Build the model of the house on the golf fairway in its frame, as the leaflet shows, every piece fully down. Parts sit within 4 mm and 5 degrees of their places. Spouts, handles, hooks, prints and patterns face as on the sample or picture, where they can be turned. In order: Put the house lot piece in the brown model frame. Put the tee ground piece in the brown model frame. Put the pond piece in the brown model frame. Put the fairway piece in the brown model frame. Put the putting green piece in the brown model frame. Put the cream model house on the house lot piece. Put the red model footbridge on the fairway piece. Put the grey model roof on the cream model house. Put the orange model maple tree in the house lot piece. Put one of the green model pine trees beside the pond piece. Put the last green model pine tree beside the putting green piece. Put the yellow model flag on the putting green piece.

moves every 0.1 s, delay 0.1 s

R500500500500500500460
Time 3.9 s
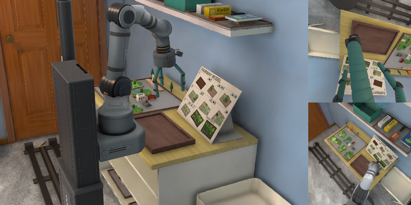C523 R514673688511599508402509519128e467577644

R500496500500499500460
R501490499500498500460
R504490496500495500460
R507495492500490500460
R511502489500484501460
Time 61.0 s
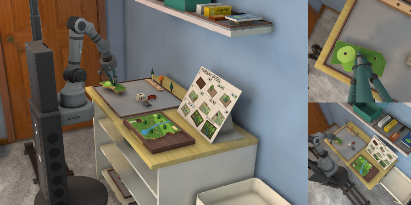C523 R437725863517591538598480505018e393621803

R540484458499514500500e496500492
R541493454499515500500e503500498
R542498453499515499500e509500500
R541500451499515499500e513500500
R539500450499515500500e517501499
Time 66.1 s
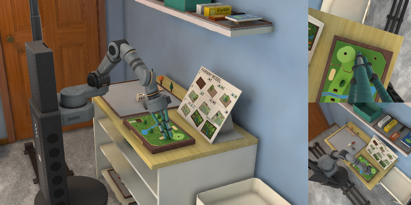C523 R518732691534591478489481402018e455638744

R500500500500500500511
hold
hold
hold
hold
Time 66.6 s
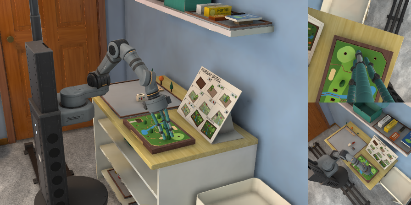C523 R518732691534591478489481402029e455638744

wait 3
R500496500
R500491500
R500481503500499500500
R499474508501498500529
R497472520501493501500
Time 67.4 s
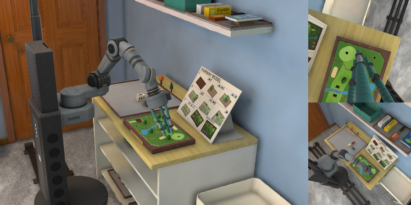C523 R518726692535591478490481402029e454637746

R495477533501488502500
R492486547501484502500
R490495556501481502500
R490499560501478502500
R490500561501477501500
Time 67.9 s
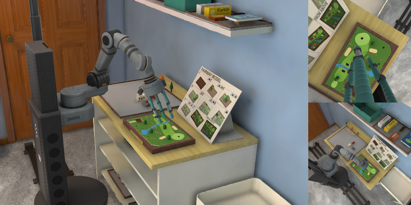C523 R514718718537592491522482404058e444628760

R489501562501478500500
R489501562501478500500
R489500562501478499500
R490501561501478498500
R489502561501478498500
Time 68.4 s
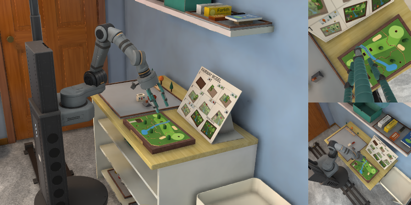C523 R507718752539592507559481421058e434624775

R490504560501478497500
R491506553501481497500
R492508544501485497500
R495508530501490498500
R497508516500494499500
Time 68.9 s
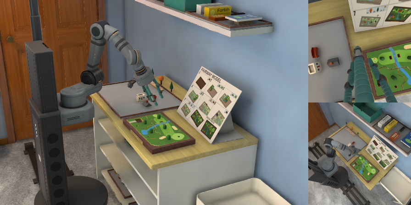C523 R503721777540589520579478442058e428623782

R499505506
R500503502501499500500
hold
hold
hold
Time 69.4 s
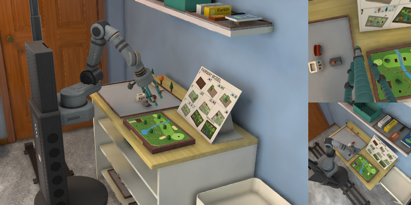C523 R502723780540589522581478445058e429623783

B500503500
B501513500
B502527500
B502541500
B502551500
B503557501
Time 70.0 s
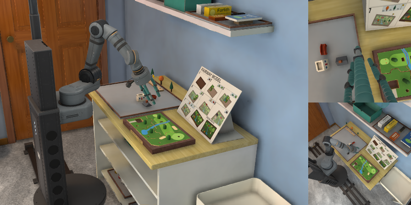C523 R498723789539589522581478445058e424623792

B503560501
B503559500
B503554500
B502545500
B502534500
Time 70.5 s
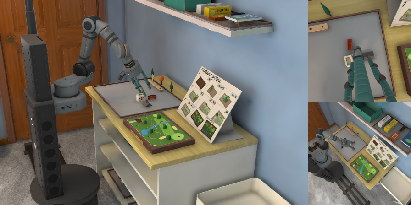C523 R485723818540589522581477445058e411623821

B502521500
B500508500
hold
hold
hold
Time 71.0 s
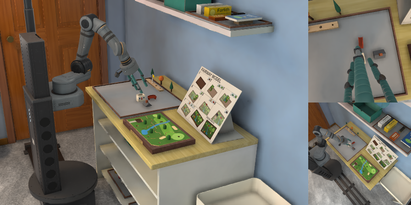C523 R480723827540589522581477445058e407623830

hold
hold
hold
hold
R501502501
R502505502
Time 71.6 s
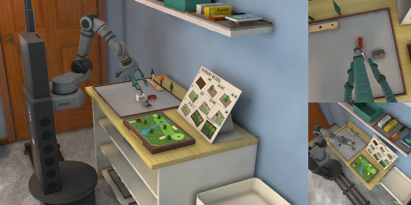C523 R480723827540589522581478445058e407623830

R502511502
R501516501
R500518500
R500518500
R500513500
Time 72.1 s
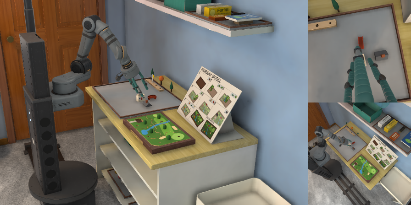C523 R481729828540589522581478445058e411625829

R500507500
hold
hold
hold
R500500500500500500478
hold
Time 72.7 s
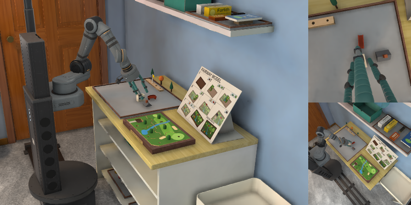C523 R481733828540589522581478445058e413626828

hold
hold
hold
hold
hold
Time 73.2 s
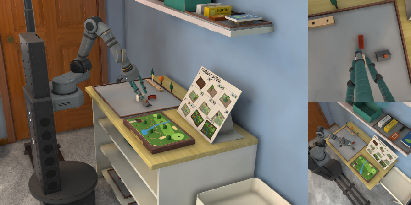C523 R481733828540589522581478445040e413626828

R500500500500500500495
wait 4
R500496500
R500490499
R500480496500502500500
R500473491500505500500
R500475481500510500500
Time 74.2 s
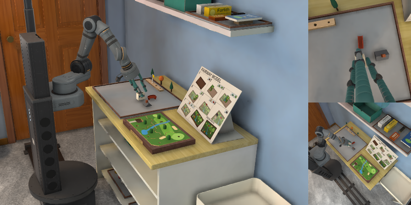C523 R481728827540589521580477444040e410624829

R501482470500516500500
R501490459500522500500
R501497452500526501500
R500500449500528501500
R500501449500528500500
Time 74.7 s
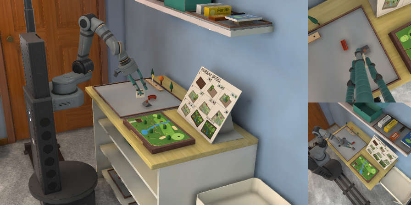C523 R482720809545589507557478421040e406622828

R500500449499528500500
R499500449499528500500
R500500449500528500500
R499500449500528500500
R499500449499528500500
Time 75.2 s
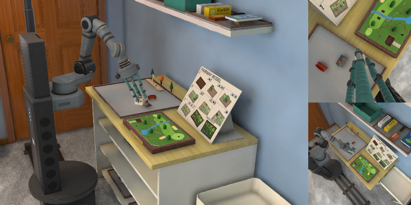C523 R482720781542589484510478403040e410623822

R499501450499528500500
R499502450500528500500
R499504451500528500500
R499507457499524500500
R499508465499520500500
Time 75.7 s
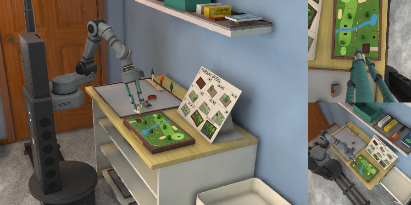C523 R482721753528590466460479411040e421627811

R499508477499514500500
R500507487499508500500
R500504496
R500502500
hold
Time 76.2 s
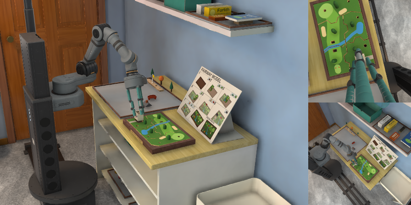C523 R482725742519589459441477422040e427631805

hold
hold
R500501500501500499500
R500503500
R500504500500500499500
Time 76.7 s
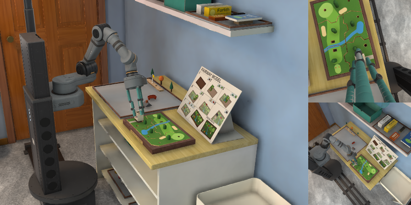C523 R482726742520589460441478422040e427631805

R501504501
R500504501
R500505500
R500505499
R500505500
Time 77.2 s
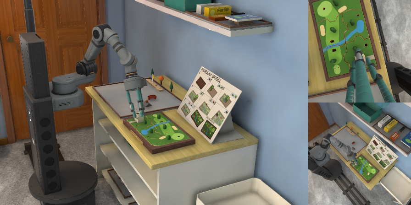C523 R482728742520589460441478422040e427632804

R500505501
R500505501
R500504500
hold
hold
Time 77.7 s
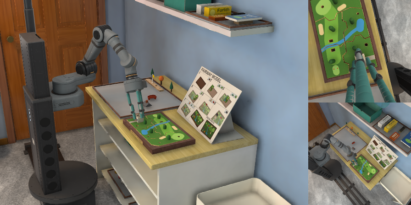C523 R482730742521589459441478422040e428633804

R500501500500500500512
hold
hold
hold
hold
hold
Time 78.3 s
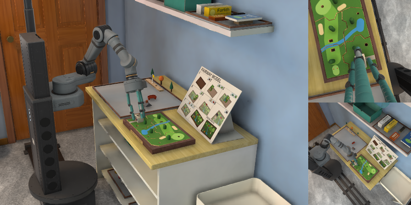C523 R482730742521589459441478422053e428633804

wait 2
R500494500
R500487501
R501480506501498500500
R502478512502495501500
R504485522502490503500
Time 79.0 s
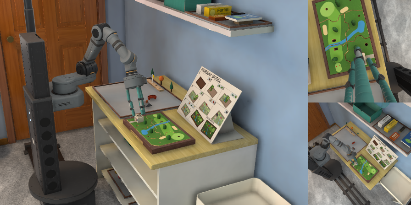C523 R482724744521589461443479421052e426631805

R507495534502484504490
R508500544503480505500
R509500549503477505500
R510500552503476504500
R509500553504475503500
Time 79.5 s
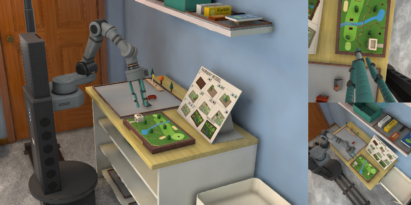C523 R486721765525593473475479406043e423627813

R509500553503475502500
R510500552503475501500
R510500553503475500500
R509500552502475500500
R509500552502475499500
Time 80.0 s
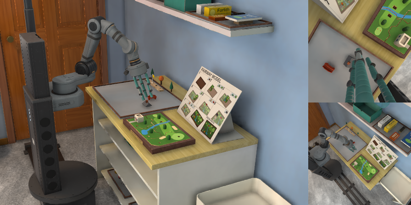C523 R490721795532594490522483404042e419625821

R510501553502475498500e497501513
R510503552501475496500
R509506550501477496500
R507509542501480496500
R506511533501484496500
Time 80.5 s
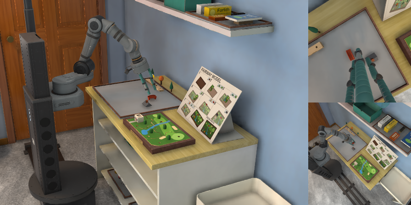C523 R495723823537593507561482423042e418625828

R504511522500489497500
R503509512500494498500
R501506505
hold
R500500500
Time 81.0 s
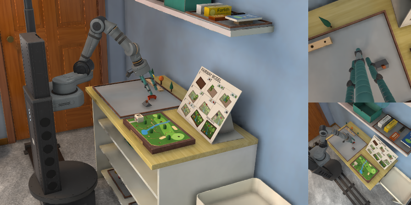C523 R496728831539591513571480432042e420626830

hold
hold
R501503500500499500500
R502506500
R502512501500499501500
R501516501
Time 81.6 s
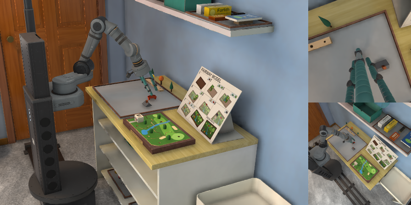C523 R497729831539591513571480433042e421627830

R500514500
R499509500
hold
R500501500
hold
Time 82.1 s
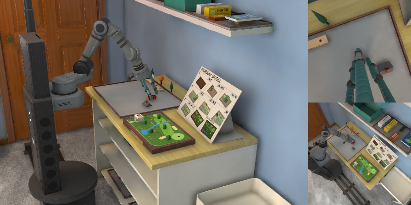C523 R497735832538592514572480433042e425629829

R500500500500500500478
hold
hold
hold
hold
hold
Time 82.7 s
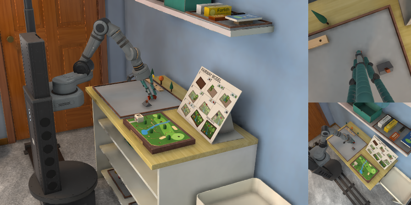C523 R497735832538592514572480433025e425629829

hold
hold
R500498500
R500494499
R501486496501502500500
R502477490501504500500
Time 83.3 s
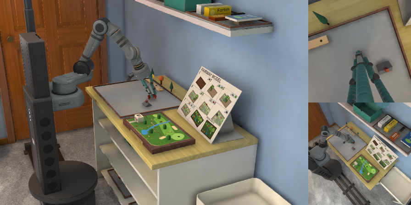C523 R497733831538592514572480433025e424628829

R504471478500509500500
R506470465500515500500
R508476452500521500500
R509484444500524500500
R510492441500525500500
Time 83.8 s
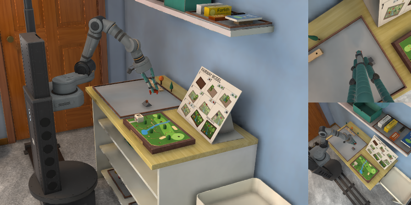C523 R500719814540591504551481416025e419625826

R510498440499526500500
R510500439499527500500
R510500439499526500500
R509501439499526500500
R509501440499526500500
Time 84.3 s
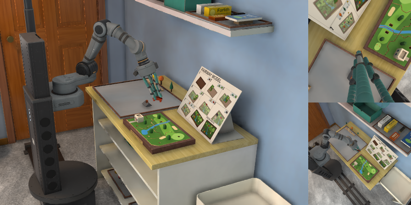C523 R506718780536592484505481402025e428628816

R509501441500526500500
R509501441500526499500
R509504442499525499500
R508508446499524500500
R507512456499519500500
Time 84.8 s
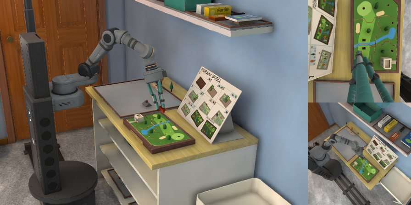C523 R511719748524592469459481411025e441637801

R505515468499514499500
R503514483499508499500
R502512494499503499500
R501508498
R500504500
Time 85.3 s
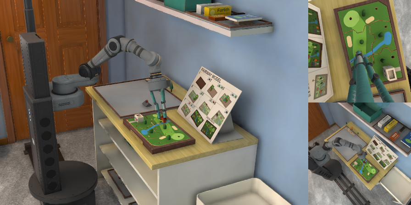C523 R513726736518592464443480421025e450645791

hold
hold
R500500500
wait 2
R500502501e501505502
R500504502
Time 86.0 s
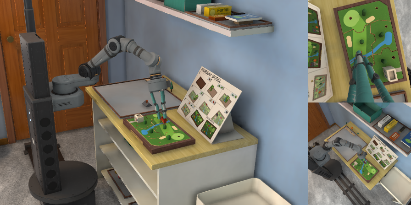C523 R513727736518592464443480420025e450645791

R500504502
R500504500
R500505499
R500505500
R500505501
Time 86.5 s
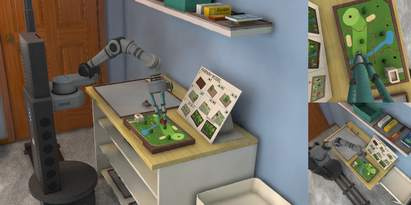C523 R513730736518592464443480420025e450647792

R500505501
R500506500
R500505500
hold
R500501500
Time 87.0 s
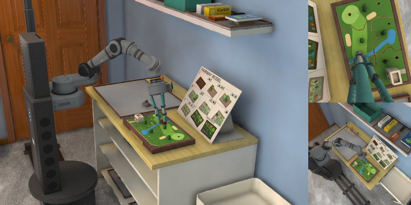C523 R513732736518591464443480420025e451648792

hold
hold
R500501500500500500511
hold
hold
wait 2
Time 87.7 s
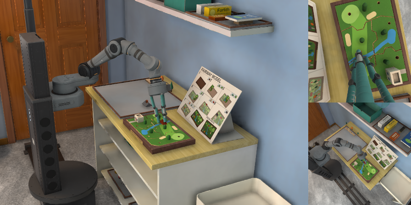C523 R513732736518592464443480420035e451648792

hold
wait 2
R500495500
R500488501
R498479505
R496475512499500500494
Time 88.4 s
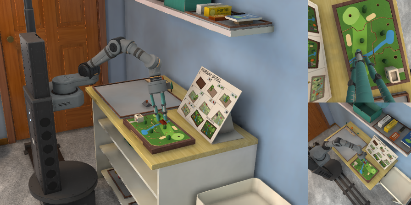C523 R513729737519591464443480420036e450647792

R492481524
R488490536
R485496545499500500500
R483499552
R482500555499501500500
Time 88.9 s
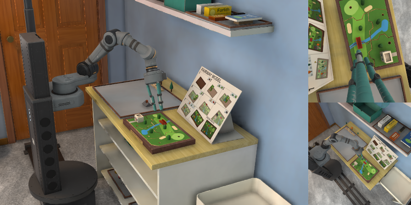C523 R507722754520591463443480420030e443639805

R482500555
R482500555499500501500
R481501555499500501500
R482502554499501501500
R483503552499501500500
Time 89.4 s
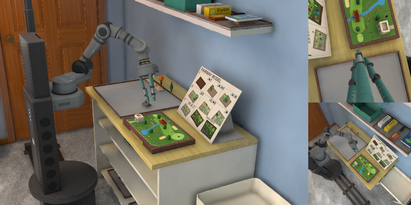C523 R496722785520590461442478421030e430633825

R485506546
R487508537
R492509524500500501500
R496508513
R498506506
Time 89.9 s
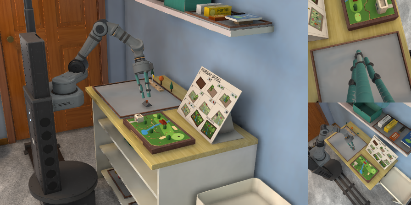C523 R490725804520589459442477422030e423632837

R500503501
hold
hold
R500500500
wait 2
R501502501
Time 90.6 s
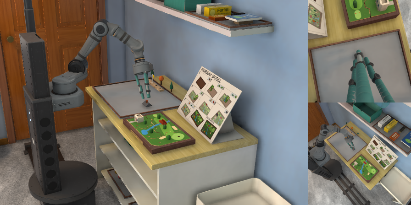C523 R490727805520589460442477422030e423633838

R502506502
R502512503
R502515502500501499500
R501513501
R500508501
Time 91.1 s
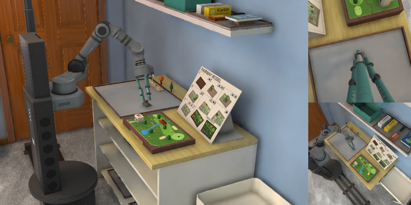C523 R491732806520589459441478422030e426635838

hold
hold
R500500500
R500501500500500500479
hold
hold
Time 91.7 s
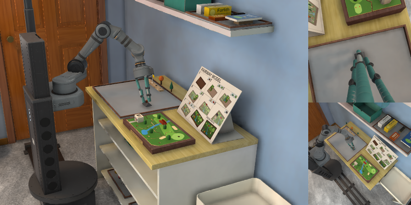C523 R490733806520589459441478422029e426635838

hold
hold
hold
hold
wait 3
R500498500
